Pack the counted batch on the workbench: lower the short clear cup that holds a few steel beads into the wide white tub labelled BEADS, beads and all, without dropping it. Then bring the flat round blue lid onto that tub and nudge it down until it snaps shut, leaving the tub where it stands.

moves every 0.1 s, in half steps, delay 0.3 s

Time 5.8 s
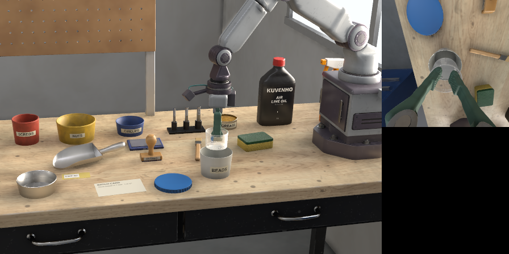C521 R520656631500600500508500600017

R501556499
R501558499
R500552500
R501538501
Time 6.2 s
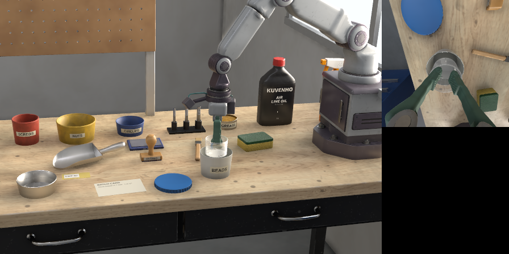C521 R520665631500600500508500600017

R501526501
R500518500
R499514499
hold
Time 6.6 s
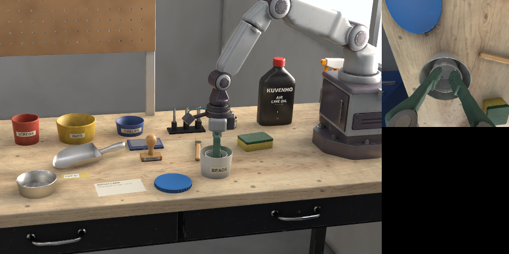C521 R520674631500600500508500600017

hold
R500504500500500500491
R500504500500500500491
R501502501500500500492
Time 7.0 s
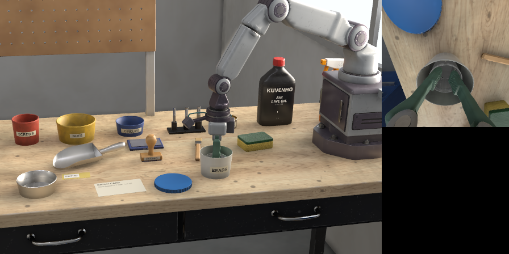C521 R520675631500600500508500600017

hold
hold
R500500500
hold
